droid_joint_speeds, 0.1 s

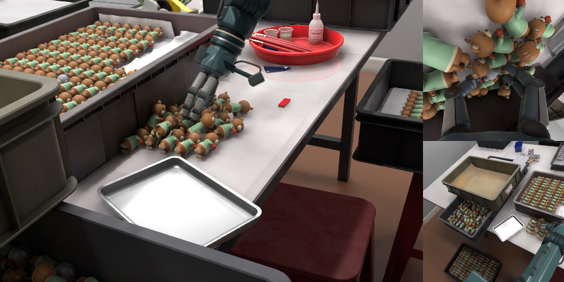R joints 33 -28 90 48 -126 -43 34, 645 12 26, 24 53 -81, -25 84 48, 35, tips 0 -25 123, 10 25 123, -10 23 123. Torso joints 720. Camera 211 723 424, 43 -76 -48, -88 -47 -5

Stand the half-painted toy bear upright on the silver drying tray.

[0.00, 0.00, 0.00, 0.00, 0.00, 0.00, 0.00, 0.75, 0.000, 0.000, 0.000, 0.000, 0.000, 0.000, 0.000, -0.019, 0.000, 0.000]
